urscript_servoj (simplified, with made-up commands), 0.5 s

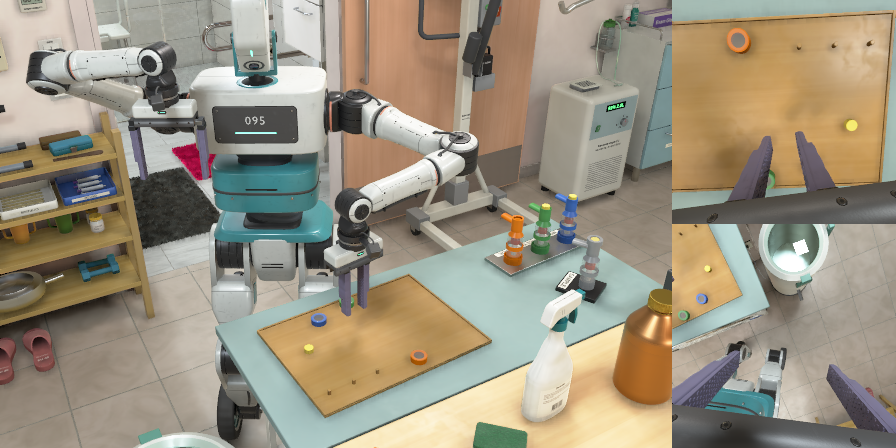R joints 133 44 -95 116 -51 98 -106, 321 -160 361, 0 0 -100, 1 -100 0, 128. L joints 83 53 -92 108 -96 84 95, 433 243 82, -1 0 -100, 63 -77 0, 35. Torso joints 378. Base. Camera 1713 281 1030, -87 -5 -50, -5 100 -2
right: servoj([2.3182, 0.7601, -1.6522, 2.0298, -0.8919, 1.7162, -1.8524])
right: rq_move(0)
left: servoj([1.4457, 0.9284, -1.6116, 1.8928, -1.6824, 1.4655, 1.6575])
left: rq_move(186)
set_torso([0.378])
set_base([0.000, 0.000, 0.0000])

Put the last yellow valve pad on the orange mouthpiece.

left: servoj([1.4080, 0.5769, -1.6046, 1.5577, -1.7050, 1.4434, 1.6020])
set_base([0.000, 0.000, 0.0001])
